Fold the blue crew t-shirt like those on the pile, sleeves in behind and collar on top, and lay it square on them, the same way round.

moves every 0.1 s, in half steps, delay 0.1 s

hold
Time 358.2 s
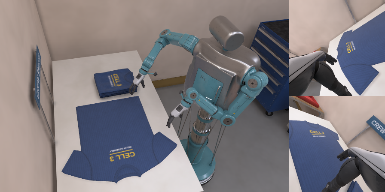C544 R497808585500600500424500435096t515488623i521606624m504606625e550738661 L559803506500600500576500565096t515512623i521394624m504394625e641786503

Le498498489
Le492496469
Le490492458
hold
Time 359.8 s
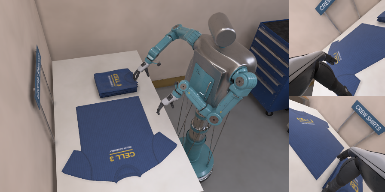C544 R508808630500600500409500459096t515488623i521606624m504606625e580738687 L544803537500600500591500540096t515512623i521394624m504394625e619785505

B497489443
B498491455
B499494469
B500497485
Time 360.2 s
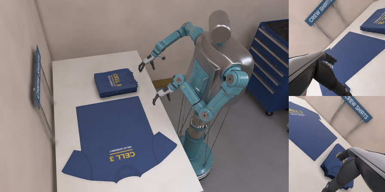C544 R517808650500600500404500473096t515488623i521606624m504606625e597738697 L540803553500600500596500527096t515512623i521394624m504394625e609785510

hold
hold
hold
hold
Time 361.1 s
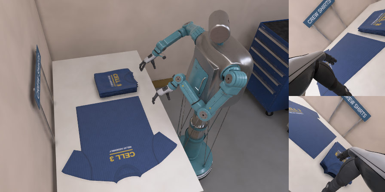C544 R517809650500600500404500473096t515488623i521606624m504606625e597739697 L540803553500600500596500526096t515512623i521394624m504394625e609785510

R476502479t500512501i500489501m500488500 L488506449t500488501i500511501m500512500
R473504475t500512500i500488500m500488500 L487508442t500488500i500512500m500512500
R468504471t500511500i500490500m500489500 L484510431t500489500i500510500m500511500
R467506469i500496500m500497500 L483510424i500505500m500503500
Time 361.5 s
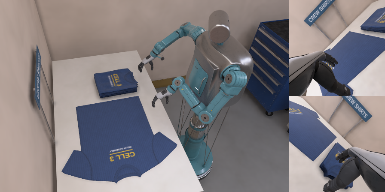C544 R512809646500600500404500473075t515502624i521591626m504592625e590741695 L537804542500600500596500526075t515498624i521409626m504408625e611785502

R463506468t500503500m500499500 L482510419t500497500i500501500m500501500
R462506465t500505500i500498500m500498500 L481510417t500495500i500502500m500502500
R462506465t500515500i500491500m500494500 L481510417t500485500i500509500m500506500e509490444
R462506465t500501500i500499500m500499500 L480512419500498500500t500499500i500501500m500501500e509486444
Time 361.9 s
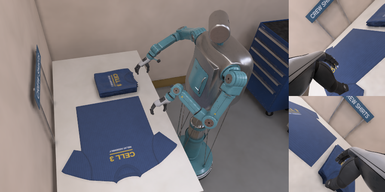C544 R505811639500600500404500473064t515509625i521587626m504588625e583750689 L533806525500600500596500526063t515491625i521413626m504412625e613784490

R462506465t500496500i500501500m500499500 L480512419t500504500i500499500m500501500
R462506465t500492500m500501500 L481510417m500499500
R463506466500498500500 L481510417t500504500
R462504465 L481510417
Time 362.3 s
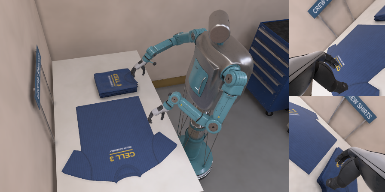C544 R496812632500600500404500473063t515508625i521586626m504586625e577757681 L529809508501600500596499527062t515491625i521414626m504414625e615780480

R462506465 L481510417
R462506465 L481510417
R462506465 L480512419
R462504465 L480512419
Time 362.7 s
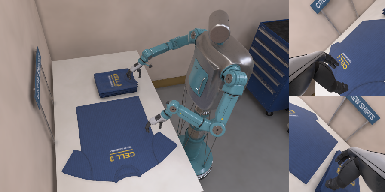C544 R488813624501600500404501472064t515508625i521586626m504586625e570763673 L525811491500600500596499527063t515492625i521414626m504414625e616777472

R463506466 L481510417
R463506466 L483510417
R463506466 L482510419499498502500
R463504468 L481510421
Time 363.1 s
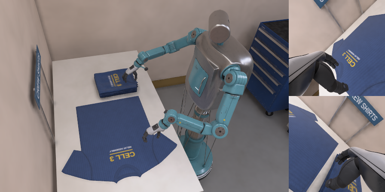C544 R481814617501600500404501473064t515508625i521586626m504586625e563765664 L521813474501600500596499527063t515492625i521414626m504414625e616773467

R466504471 L483510428
R469504474 L487508436
R476504479 L487506447
R481502481 L490506458
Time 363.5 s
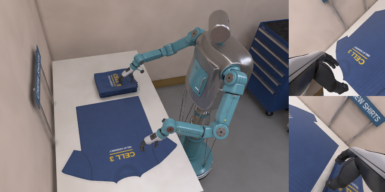C544 R474815611501600500404501472064t515508625i521586626m504586625e557766656 L518815459500600500596500528063t515492625i521414626m504414625e614769463

R489502490 L494502475
L499500491
hold
hold
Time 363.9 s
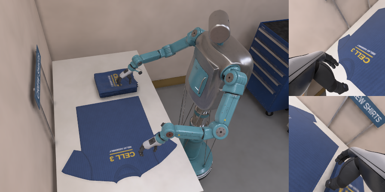C544 R472816609500600500404500473064t515508625i521586626m504586625e556766655 L517815454500600500596500528063t515492625i521414626m504414625e613768462

hold
L500502500
R500508500e500508500 L500508500e499506497
R500520500e503524499 L499520502e498520499
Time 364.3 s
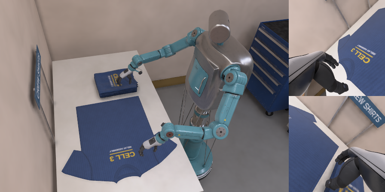C544 R472816609500600500404500473064t515508625i521586626m504586625e556766655 L517816455500600500596500528063t515492625i521414626m504414625e613769462

R500534500e503540497 L500534500e499538502
R500544500e503550497 L500546500e499548504
R500554500e504554495 L500554500501500498500e498552506
R500554500e502552494 L500552500e499550504
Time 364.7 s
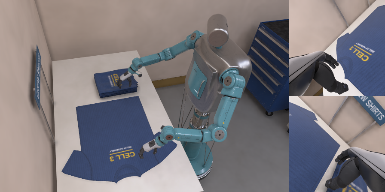C544 R472825610500600500404500473064t515508625i521586626m504586625e557776654 L517825455500600500596500528063t515492625i521414626m504414625e613778463

R500548500e501548496 L500548500e499548502
R500542500e500546500 L500544500e502546501
R500542500e500546500 L502544501e502546501
R500544500e500546500 L500542500e502546501
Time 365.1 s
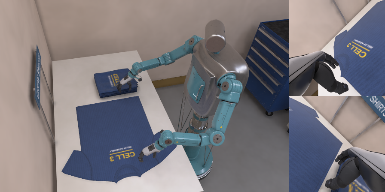C544 R472835610500600500404500473064t515508625i521586626m504586625e557786653 L517835455501600500596499528063t515492625i521414626m504414625e613788463

R500540500e500546500 L500538500e500546500
R500542500e500548500 L500540500e500546500
R500540500e500548500 L500542500e501546498
R500540500e498548499 L500542500e499546497
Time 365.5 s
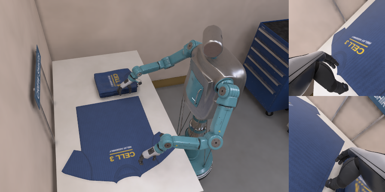C544 R472844610500600500404500473064t515508625i521586626m504586625e557796653 L517844455501600500596499528063t515492625i521414626m504414625e613797463

R500542500e498548499 L498542499e500548500
R500544500e500548500 L500542500e500548500
R500536500e499546502 L500536500e501546498
R500522500e497540501 L500522500e501540496
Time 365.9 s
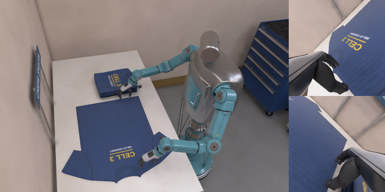C544 R472852609500600500404500473064t515508625i521586626m504586625e557806654 L517852455500600500596500528063t515492625i521414626m504414625e613807463

Re500524500
hold
L500498500499500502500
hold
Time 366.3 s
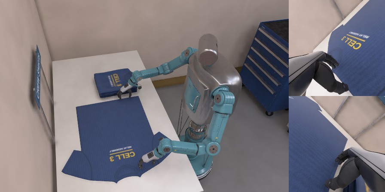C544 R472853610500600500404500473064t515508625i521586626m504586625e557809654 L517853455500600500596500528063t515492625i521414626m504414625e612810463

hold
hold
R498510499500498500500 L500514500
R498522499 L501524498501500498500
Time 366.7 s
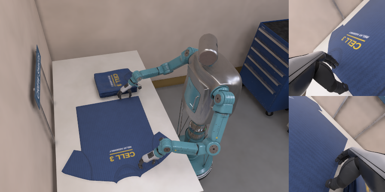C544 R472854610500600500404500472064t515508625i521586626m504586625e557809653 L517854455500600500596500528063t515492625i521414626m504414625e613810463

R499528497 L500530500
R501526498499500502500 L498526499
R500516500 L500516500
L500506500
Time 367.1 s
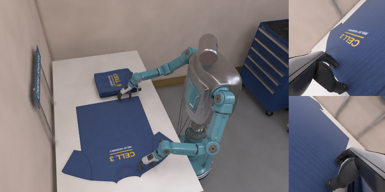C544 R471859609500600500404500472064t515508625i521586626m504586625e558810652 L517859454500600500596499528063t515492625i521414626m504414625e612811464

hold
hold
R500502500 L500502500
R500504500 L500504500
R500506500 L500506500
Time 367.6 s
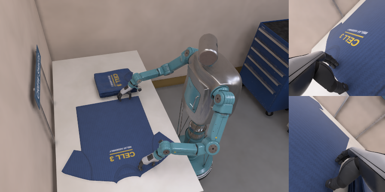C544 R471859609500600500404499472064t515508625i521586626m504586625e558810652 L517859455500600500596500528063t515492625i521414626m504414625e612811464

R500506500 L500508500
R500508500 L500508500
R500508500 L500508500
R500508500 L500510500
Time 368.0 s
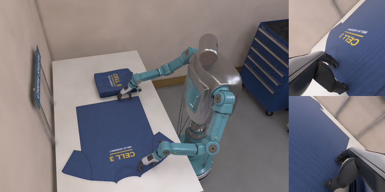C544 R471860609499600500404499472064t515507625i521586626m504586625e558810652 L517860454500600500596500528063t515492625i521414626m504414625e612811465

R500510500 Li500499500
hold
R502508501
L502510501
Rt500500499 Li500498499
Ri500500499
hold
Lt500500499
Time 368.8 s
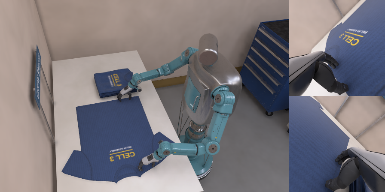C544 R471860609499600500404499472064t515507624i521586625m504586625e558810652 L517860454500600500596500528064t515493624i521413625m504414625e612811465

Rt500501500
Rt500501501i500500501 Li500499501
Rt500506501i500495501m500497501 Lt500496500i500504501m500502501
Rt500507500i500494500m500495500 Lt500493501i500506501m500505501
R500508500t500505500 Li500505500
Rt500505500i500496500m500495500 Lt500495500i500504500m500505500
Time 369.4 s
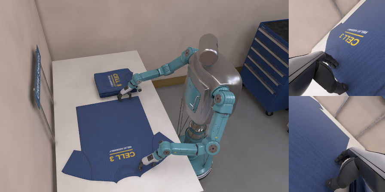C544 R471860609499600500404499472057t515510624i521582625m504583625e558810652 L516860454499600500596501528058t515489624i521416626m504416625e612811465

Rt500505500i500497500m500498500 Lt500496500i500505500m500505500
Rt501518498i500489499m500495499 Lt501490499i500507499m500504499
Rt502529494i499482497m500491498 Lt501478496i500515498m500508498
Rt502529493i499481496m500489498 Lt502471493i500519496m500511498
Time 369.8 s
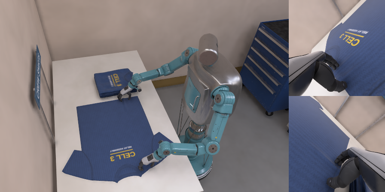C544 R471860609499600500404499472041t515521623i521574625m504579624e558810652 L516860455499600500596501528046t516482624i521422625m504421625e612811465

Rt501514497i500489498m500491499 Lt501481496i500514498
Rt500499502i500497501m500495501 Lt500496500i500506500m500505501
Rt499493504i500501502 Lt499505503i500500501m500502501
Rt499493503 Lt499507503i500499501m500502501
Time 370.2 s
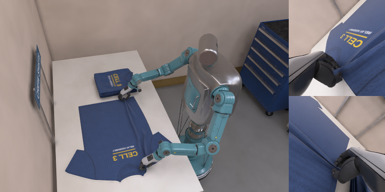C544 R471860609499600500404499472012t517538621i520561623m504568623e558810652 L516860455500600500596500528012t517462620i521436623m504432623e612811465

R502506501t499494502i501503501m500500501 Lt499506502i500498501m500500501
R502508501t499492502i501506501m500501501 Lt499508502i500496502m500498502
Rt499490502i501508501m500502501 L503510499t499509502i500494502m500497502
Rt499490502i500507501m500503501 Lt500508501i500494501m500497501
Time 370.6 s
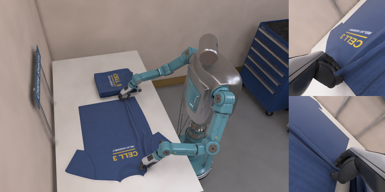C544 R471860609499600500404499472020t515532623i521565624m504568624e558810652 L517860455499600500596501528021t515470623i521435624m504433624e612811465

Rt500490501i500506501 Li500493501m500496501
Rt500491501m500502501 L502510501t500504500i500493501
Rt500492501i500503501m500502501 Lm500496501
Rt500493501 Lt500503501i500494501
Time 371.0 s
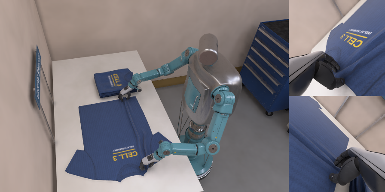C544 R471860609499600500404499472031t515524624i521570625m504570625e558810652 L517860455499600500596501528030t515476624i521431625m504431625e612811465

Lm499497501
L501510498
R502510501 Lt501501500i501496501
Lt501500500i501497501m500498501
Rt501497501 Li501498501
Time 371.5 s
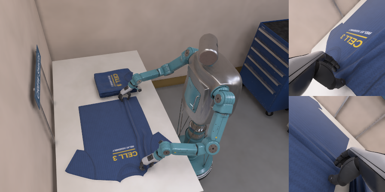C544 R471860609499600500404499472035t515521624i521571626m504571625e558810652 L517860454499600500596501528034t515478625i521429626m504429625e612811465

Rt501498501 Lt500499500
Ri500501500 L502510501t500494499i500502500m500501500
Rt500504500i500494500m500495500 Lt501487497i499508498m500504499
Rt500506500 Lt502477494i499515496m500508498
R502510501i500493500m500494500 Lt503473490i499519494m500511497
R501508503t500506500i500495500m500495500 Lt502479492i500514496m500509498
